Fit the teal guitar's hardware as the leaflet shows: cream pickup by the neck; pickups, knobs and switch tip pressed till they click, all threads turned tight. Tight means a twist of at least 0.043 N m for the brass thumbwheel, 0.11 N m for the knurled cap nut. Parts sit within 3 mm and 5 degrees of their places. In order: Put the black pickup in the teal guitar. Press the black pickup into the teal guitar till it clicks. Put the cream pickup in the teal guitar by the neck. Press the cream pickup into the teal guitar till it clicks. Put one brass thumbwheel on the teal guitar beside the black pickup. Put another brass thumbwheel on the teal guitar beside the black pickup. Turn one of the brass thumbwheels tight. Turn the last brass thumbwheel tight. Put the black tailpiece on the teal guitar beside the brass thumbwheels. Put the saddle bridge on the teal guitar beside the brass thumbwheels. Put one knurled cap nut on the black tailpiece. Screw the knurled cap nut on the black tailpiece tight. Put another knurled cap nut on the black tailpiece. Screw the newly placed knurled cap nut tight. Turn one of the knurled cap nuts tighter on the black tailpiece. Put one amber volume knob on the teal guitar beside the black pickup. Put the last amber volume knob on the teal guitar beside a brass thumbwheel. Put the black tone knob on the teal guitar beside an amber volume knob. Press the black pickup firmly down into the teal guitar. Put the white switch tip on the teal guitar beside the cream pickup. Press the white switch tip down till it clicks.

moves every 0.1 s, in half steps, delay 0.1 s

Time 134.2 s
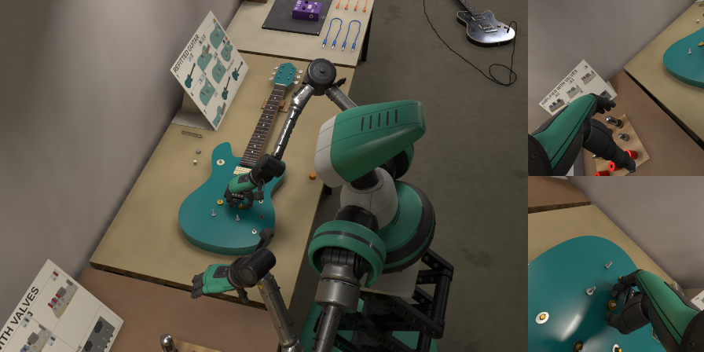C547 R474835525500600501400500500028t515526624i523567625m506569625r490540565l478539559e541757593 L468786415501600500594500465096t515512623i521394624m504394625r487393622l472396602e523806371

R502504502498400498500r500500497e543514540
R502504500498414498500r500500497
R500504500498422498500t499494502i501503501m500502501r500500502l500499502
R498504500498422498500t499492502r500499503e497578530 Le500498500
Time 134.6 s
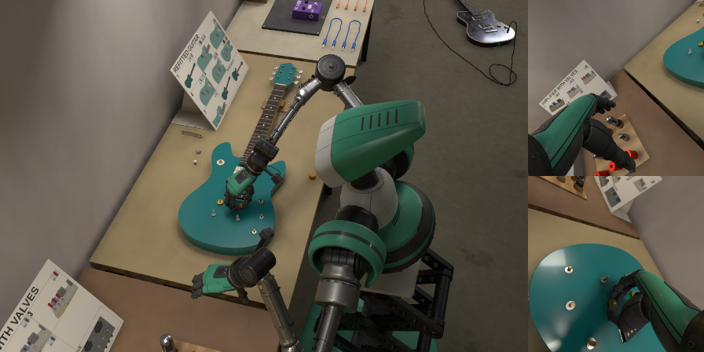C547 R474835525499600501420500441019t516531623i523564625m506566624r490540562l479539557e547761599 L468786415501600500594500465096t515512623i521394624m504394625r487393622l472396602e523806371

R500506500498420496500t499493502i501505501m500502501r500500502e487612529
R502506500498416496500t500498501i501505501r500500502l501500502e476626516
R504508498501404494500e461610490
R504508498501390494500
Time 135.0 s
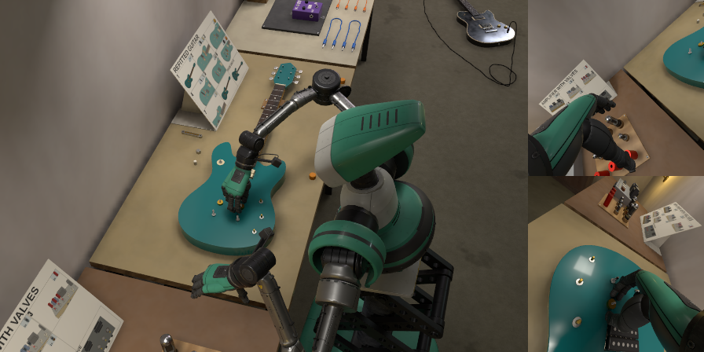C547 R474834525498600501466500406028t516525625i523569625m506568625r490540566l479539560e543782603 L468786415501600500594499465096t515512623i521394624m504394625r487393622l472396602e523806371

R504510498501380494500t499501499
R504510498501376494500t499504499i501500500m500499500
R506508499501376494500t500507500i501493500m500494500e419512414
R506508501503376494500t500504500i501488500m500495500e428500409
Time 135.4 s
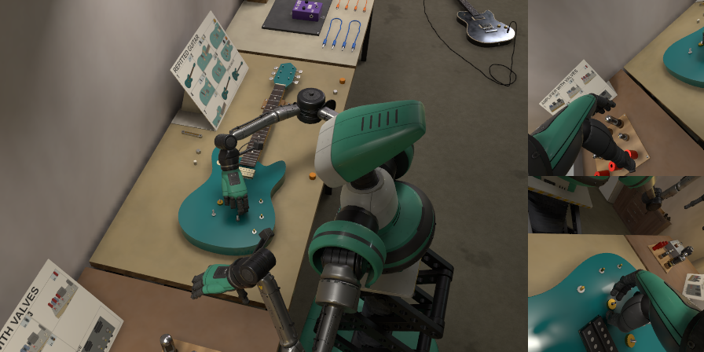C547 R474834524499600499547500412023t515529624i523568625m506566625r490540566l479539560e528789590 L468786415501600500594499465096t515512623i521394624m504394625r487393622l472396602e523806371

R504506502502408496500t500504500m500495500e448496427
R502508504504452496500t500499500m500495500
R502508504504484498500t500503499i499497499m500499500
R502508504t500507498i499496498m500499499r500500498l500500498
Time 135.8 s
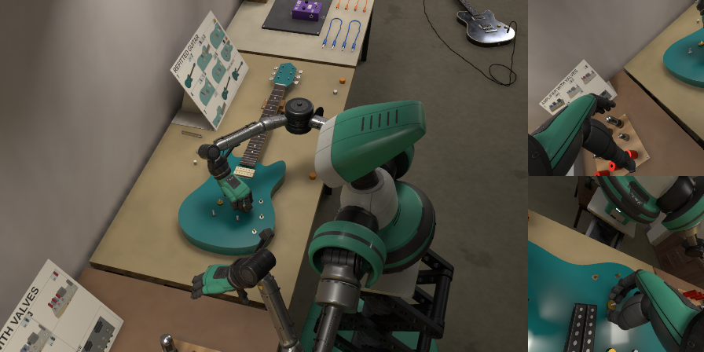C547 R474834524499600499579500439016t515529625i524560626m506560625r490540566l479539560e521788580 L469786415501600500594500465096t515512623i521394624m504394625r487393622l472396602e523806371

R500508504502532500500t500512497i499495498m500498498r500500497l500500497
R498508504500580500500r500500497l501500497e541506562
R500508504500614500500r500500497l501501497e565502586
R500508502500626500500m500498499r500500497e578494589
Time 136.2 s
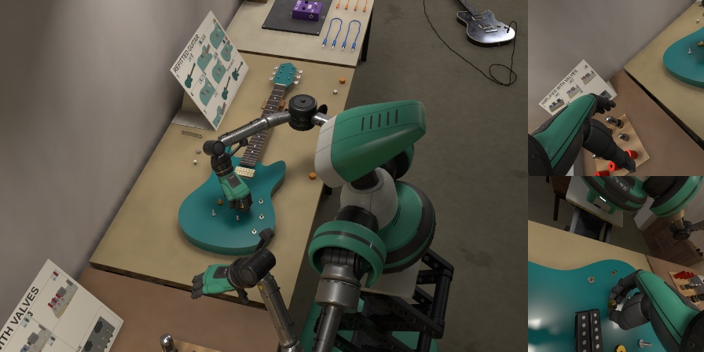C547 R474834525499600500555501417012t513533624i524559625m506559624r490540563l479539557e525789585 L468786415501600500594500465096t515512623i521394624m504394625r487393622l472396602e523806371

R500508500500626502500t504508498m500496499r500500497l500500498e581486580
R500506500498624502500r500500497l500500498e577476565
R498506502498616502500l500500498e562458546
R498506502498604502500r500501497l500501498
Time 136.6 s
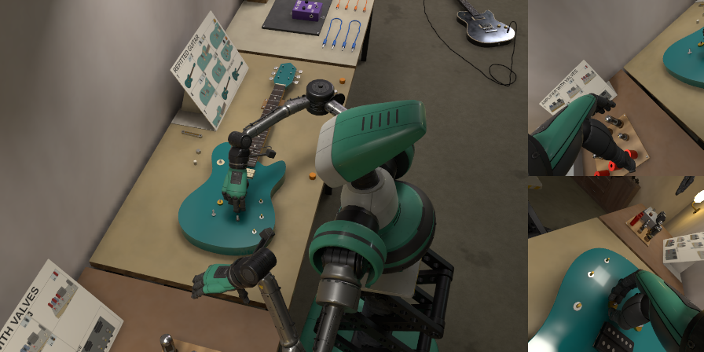C547 R474834525499600501466501406011t513533624i524558625m507559624r490540559l479540553e542783602 L469786415501600500594500465096t515512623i521394624m504394625r487393622l472396602e523806371

R498506502498596502500e531452515
R498504502498592502500e516452501
R500504502498590500500t504509498r500501499l500501499e503448490
R498504502498590500500
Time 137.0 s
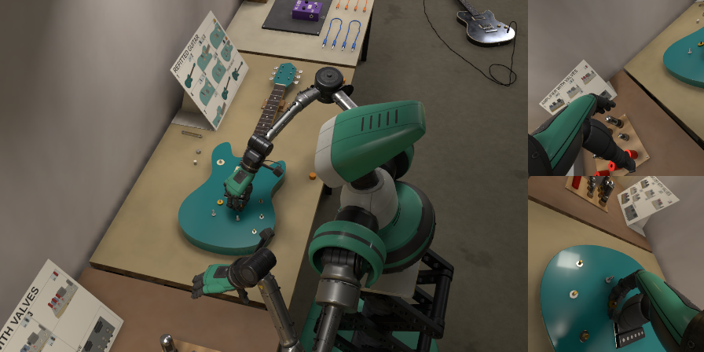C547 R474834525500600501417500444011t514533624i524558625m507559624r490541557l478541552e546773604 L469786415501600500594500465096t515512623i521394624m504394625r487393622l472396602e523806371

R498504502498598500500
R498502500500608502500i499496499r500501499l500501499e450478457
R498502500500618502500
R498502500500624502500e423478421
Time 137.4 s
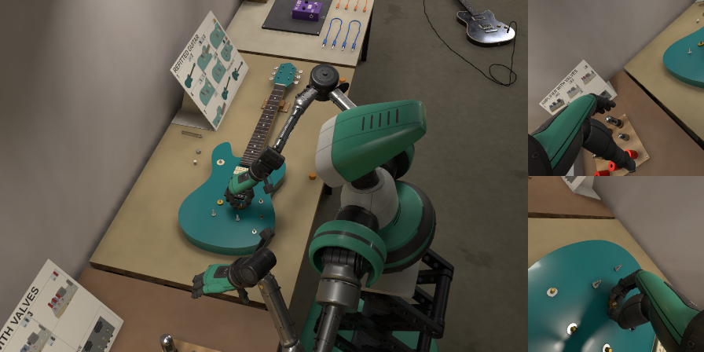C547 R474835525500600500400500501011t514533624i524559625m507559624r490542556l478542551e542769599 L469786415501600500594500465096t515512623i521394624m504394625r487393622l472396602e523806371

R498502500500628502500
R498502500502630502500e422498403
R498502500502630502500e430512403
R498502500502628500500e446498405
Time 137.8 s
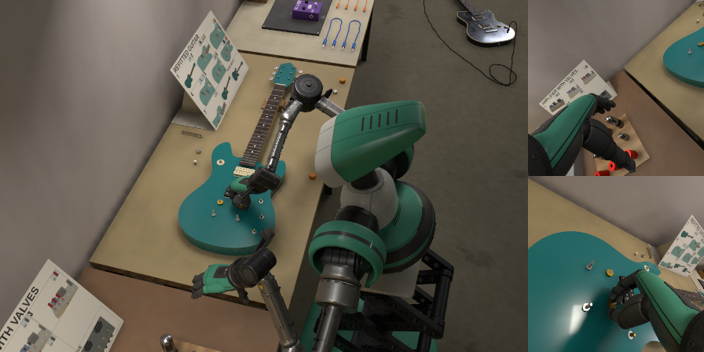C547 R474835525500600499444501583011t514533624i524559625m507559624r490542556l478542551e524768579 L469786415501600500594500465096t515512623i521394624m504394625r487393622l472396602e523806371

R500502500502626500500e462476404
R500502500502626500500e477454402
R500500502502594502500e489462425 Le504498498
R498500502502548500500
